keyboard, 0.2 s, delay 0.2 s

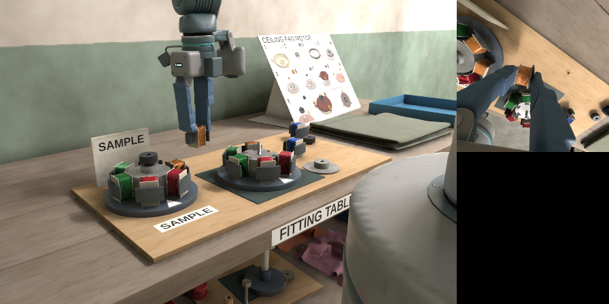R -58 189 774, 0 100 -1, 56 0 83, 30. Camera 292, 0 31 95, 100 1 0

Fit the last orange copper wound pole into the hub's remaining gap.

> d49 r8 s3 e5 x10
